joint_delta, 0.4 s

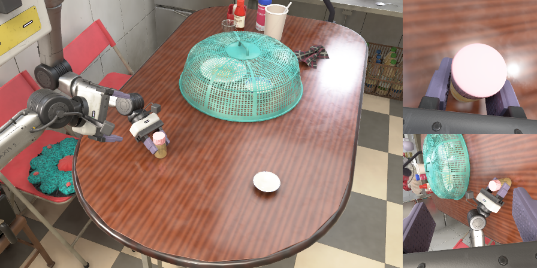R joints 47 51 -59 132 55 -47 84, 444 -95 328, 43 72 -55, 4 -62 -78, 94. L joints -14 -3 -6 105 22 -38 148, 436 115 41, 77 -35 -54, -42 -91 0, 41. Torso joints 419. Base. Camera 888 -699 925, -26 70 -67, 93 36 1

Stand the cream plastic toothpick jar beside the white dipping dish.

R501499500498501500499500 L529488507541473432527491
